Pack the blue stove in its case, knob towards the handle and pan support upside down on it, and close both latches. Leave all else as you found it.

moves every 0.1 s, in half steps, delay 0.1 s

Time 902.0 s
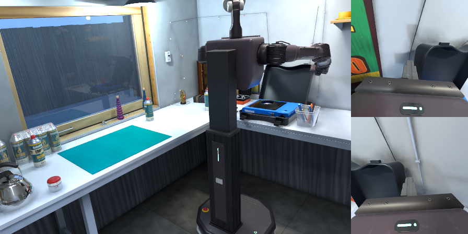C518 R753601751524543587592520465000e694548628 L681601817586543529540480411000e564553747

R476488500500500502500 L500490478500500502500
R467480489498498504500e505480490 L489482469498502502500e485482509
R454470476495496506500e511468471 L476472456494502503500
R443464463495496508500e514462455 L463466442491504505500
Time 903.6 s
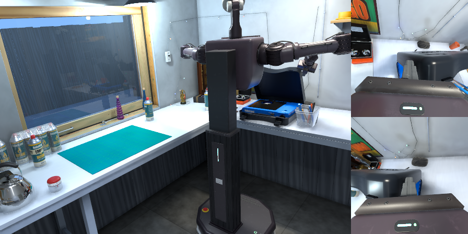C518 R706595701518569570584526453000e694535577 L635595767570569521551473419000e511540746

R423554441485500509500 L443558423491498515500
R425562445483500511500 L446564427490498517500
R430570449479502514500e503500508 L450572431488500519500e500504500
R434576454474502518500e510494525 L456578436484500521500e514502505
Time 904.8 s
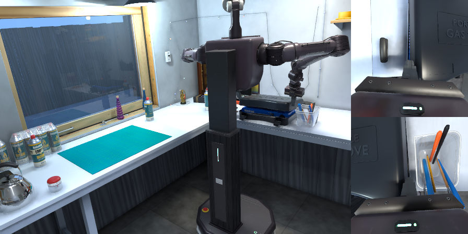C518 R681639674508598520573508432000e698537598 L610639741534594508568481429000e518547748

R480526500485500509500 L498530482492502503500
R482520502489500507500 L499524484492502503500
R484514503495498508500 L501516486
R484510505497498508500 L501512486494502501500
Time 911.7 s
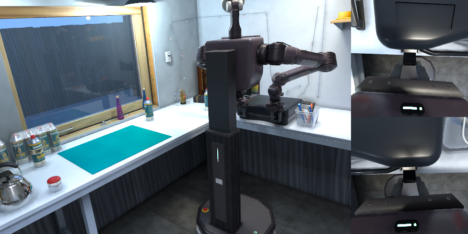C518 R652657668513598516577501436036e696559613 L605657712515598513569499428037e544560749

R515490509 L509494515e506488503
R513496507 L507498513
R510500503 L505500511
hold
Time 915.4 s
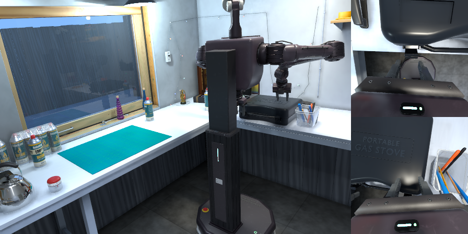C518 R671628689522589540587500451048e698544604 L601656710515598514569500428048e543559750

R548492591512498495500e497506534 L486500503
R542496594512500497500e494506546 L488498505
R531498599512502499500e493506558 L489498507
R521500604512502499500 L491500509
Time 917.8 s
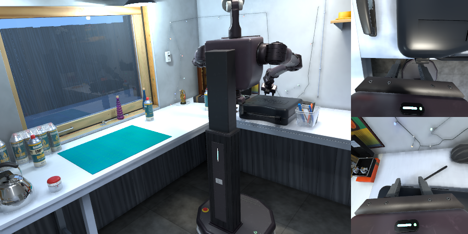C518 R675641772527570566583519447048e671563656 L601656719514598513568500427048e536557750

R484518482 L518498520e508494503
R482520480 L516500518e508494503
L518500520
hold
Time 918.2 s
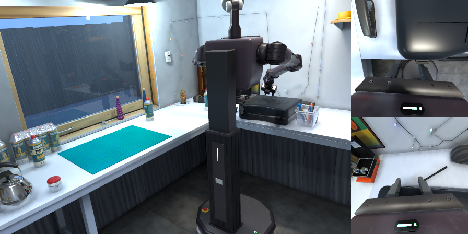C518 R675641772527569567583518447048e671563656 L601656720514598512567500426048e537556750

R480522480
R480522482
hold
R481518484 L515498513
R487514489 L507498507
R492506495 L500498498
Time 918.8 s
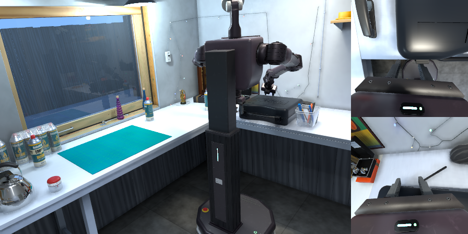C518 R676641772527570566583518447048e671563656 L601656720514598513567500426048e537556750

R500496502 L491498489
R518482504 L488486483502498496500
R540466500 L489466485505502494500
R552460477498500500500e528472484 L495446488507506493500
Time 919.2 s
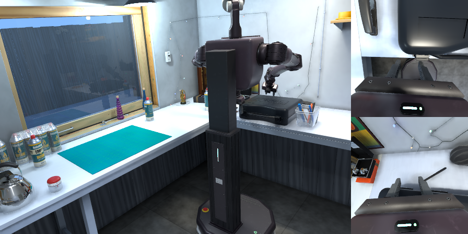C518 R680638773526572565583519447048e671561656 L600653718517597515568499427048e534555750

R555458445496498500500e552464463 L499436490509508493500
R546466416494496497500e566466440 L504428498509514491500
R528478396490496497500 L511422511511518487500
R510486388488496497500 L528430527511516487500e470462501
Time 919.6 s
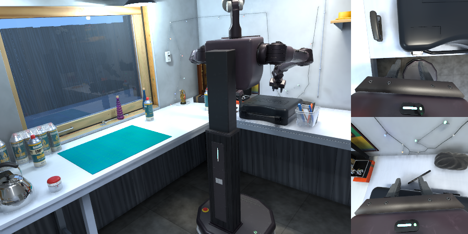C518 R689631757525574562584515448048e685553643 L601638718527594519560499420048e528549751

R506486388488496495500 L551446541509512487500e490470501
R506488388488496495500 L570466551509508489500e514486503
R508490388488496497500 L579482555507504491500e528496505
R506490388490496497500 L585486554507502491500e540494506
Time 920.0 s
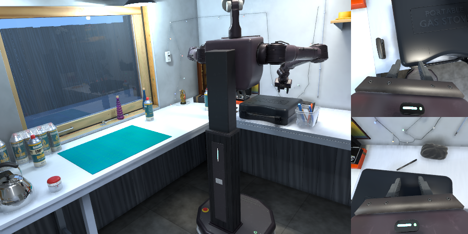C518 R690628733526578556586508450048e695548625 L615629729536590523555500416048e529544751

R500490386488496497500 L586488552507502491500
R490492385488496497500 L584490548505502490500
R480496388488496499500e511486427 L585492542503502490500
R470500391488498501500e504488434 L589496536503500490500
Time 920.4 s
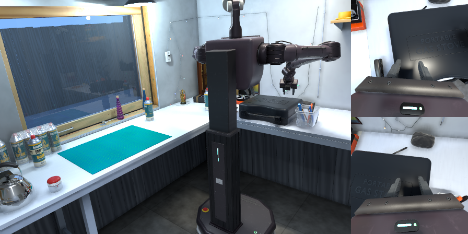C518 R689627708526582551588502452048e698544606 L634627740542587526554499416048e539545752

R459502394488500503500e501494440 L593500533503498488500
R447508399488500503500e498500452 L596502525503498488500
R438512404488500503500e497502464 L595506517501498488500
R430512409488500505500e498500476 L597508511501496488500
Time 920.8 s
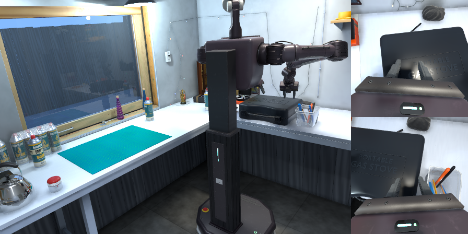C518 R678628686524587544588500452048e698543594 L655628746549583527554496416048e553547750

R426514411489502505500e500504480 L596512505499496488500
R427516415489504505500e499508492 L595514499499496488500
R427520415487504507500e500510500 L595514499499496488500
R434534426487506509500e499516512 L597516499497496490500
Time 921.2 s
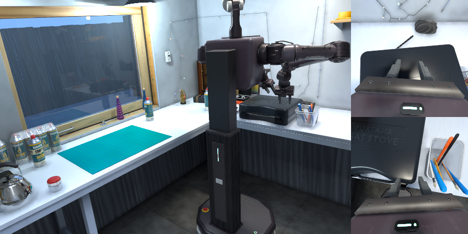C518 R663631667521591536587500450048e698545591 L677631746555579528556491418048e569552745

R447554443485510511500 L597516499497496488500
R465568465483514511500 L597516497499496488500e577526447
R481576484483518511500 L595514499499496488500e582522437
R496574500485516511500 L585518494497496490500
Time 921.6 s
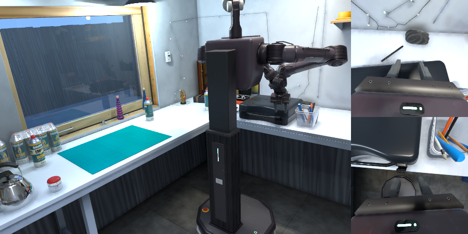C518 R655646659516596523581500441048e698551599 L699635746560575529558485420048e586557734

R505562511489512507500 L567524488499496490500
R511540517493508505500 L536526481499496492500
R514520519496504502500 L502524478
R512508519 L485518485
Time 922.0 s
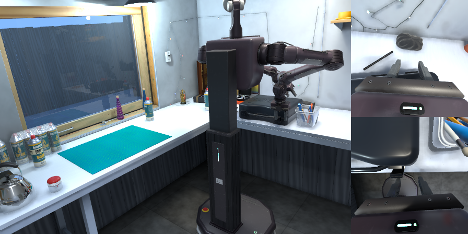C518 R658656662513598516577500436048e697556604 L709640743563572529559481422048e593562725

R509502515 L485512491
R507500509 L490506495
R507498509 L491508491
R509498511 L487512489
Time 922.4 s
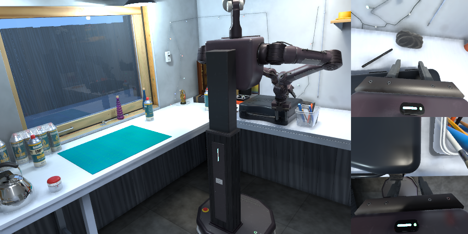C518 R659656664513598515577500436048e697556604 L708641742564571530559480422048e592563725

R513498513 L485514487
R515498515 L483518484
R514498517502504498500 L484520482
R516498518 L482522480
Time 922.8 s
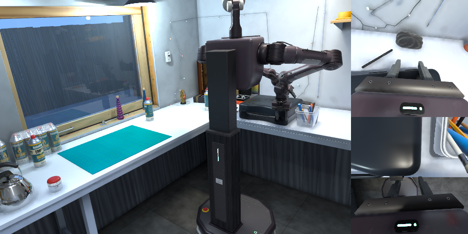C518 R660656665512598515578500437048e697555604 L708641742565570531558481421048e592564726

R518498520 L480524480
R520498522
hold
hold
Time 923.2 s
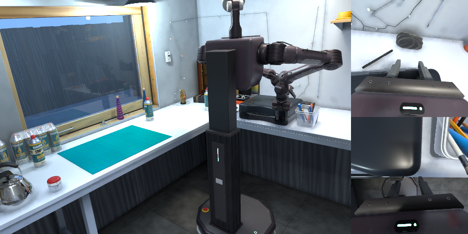C518 R660656665511598514578500438048e697555604 L708641742565569531558481421048e591564726

R513498515505506494522e501494508 L486520483493500507522
R505498507 L489514487
R498498498 L496504496495500506500
R489496489 L499496508
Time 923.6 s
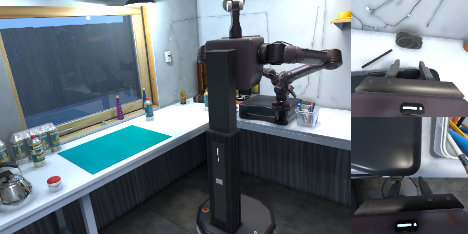C518 R660656665513598516578500437048e697555605 L708641742564571530559481421068e592563725

R487482487502502496500 L500480524
R489468491504498496500 L492464541
R492456495507496495500 L473454554500502502500e483468529
R492452495507494495500 L453448556502502504500e466460545
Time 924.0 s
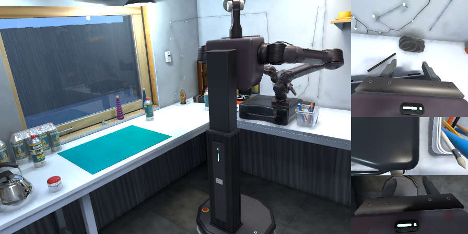C518 R658650663515597519578500438070e698553602 L706635750563572529558481421070e590559729

R496446498509490495500 L430448540501502506500e445460557
R502442502509488493500 L412454514503504508500e428466560
R508438505509488491500 L404458495503504508500e425466553
R514434505511486493500 L401462487503504510500e428466544
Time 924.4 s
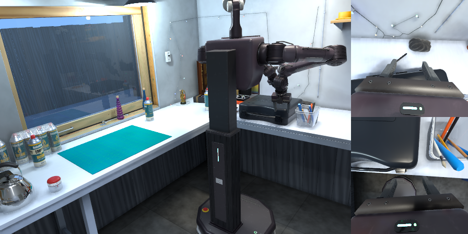C518 R659638663518595527583500444070e698548596 L689625756560574530557486419070e575551742

R524434506509486495500 L399466485505504511500e428470536
R531436509504488496500 L401464483505504511500e429470532
R537440509500490498500 L401466485503504510500e429472526
R539442510498492500500 L401466487503504510500e430476518
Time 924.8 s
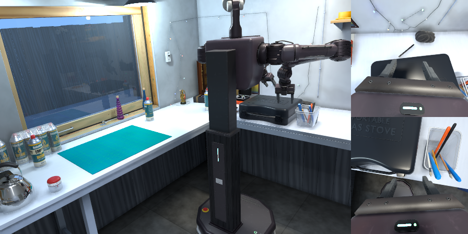C518 R666624665518593532588500452070e697541585 L668617752555578531556493417070e558544749

R537446509498494502500 L405466487503504510500e434476514
R531452509498496502500 L411468486503504510500e441478509
R524464506498498500500 L429476488503504508500e453482504
R516476503498498500500 L451484491501502506500
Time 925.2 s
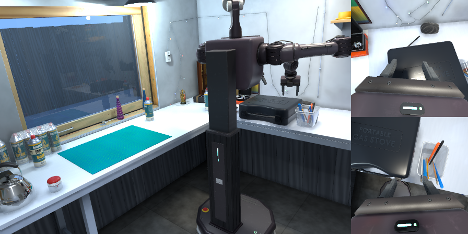C518 R673614667515594531590500456070e695537581 L649610750551580531553499415070e544539752

R508488501 L474492496
R502496500
hold
hold
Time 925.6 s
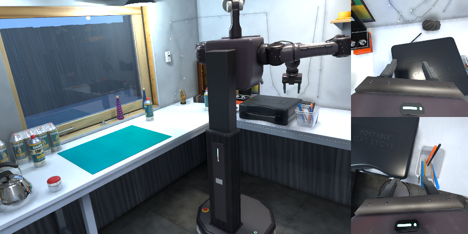C518 R674612667515594531590500456070e695537580 L646609750550581531553500415070e542538752

hold
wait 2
L496498500
hold
hold
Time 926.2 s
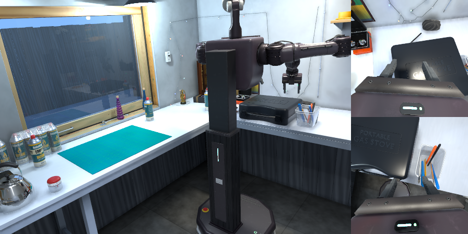C518 R674612667515594531590500456070e695537580 L646609750550581531553500415070e542538752

hold
hold
hold
hold
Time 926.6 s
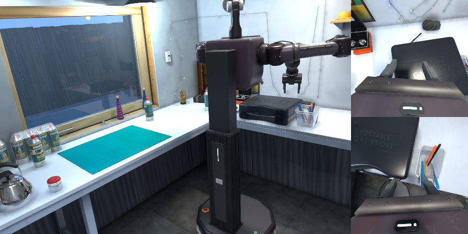C518 R674612667515594531590500456070e695537580 L646609750550581531553500415070e542538752

hold
hold
hold
hold
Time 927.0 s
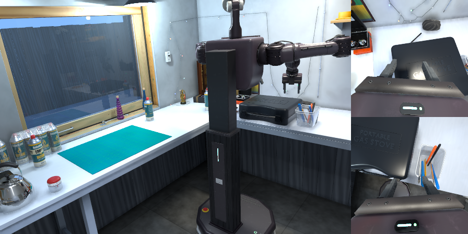C518 R674612667515594531590500456070e695537580 L646609750550581531553500415070e542538752

done
